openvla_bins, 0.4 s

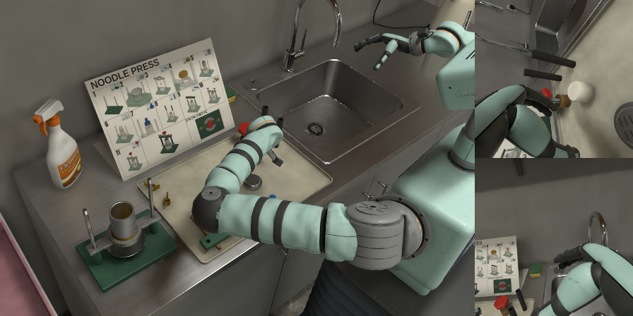R 358 -279 1234, -80 56 20, -34 -71 62, 81, tips 13 -10 103, 18 89 104, 3 90 105. L 27 -25 1296, -47 51 72, -34 65 -68, 58, tips 13 -5 105, 18 -74 105, 4 -75 105. Base. Camera 996, 8 -70 -71

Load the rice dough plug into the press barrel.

128 128 128 128 128 128 255 128 128 128 128 128 128 128 128 128 158 119 163 126 147 147 185 128 129 128 128 128 128 128 128 128 128 128 128
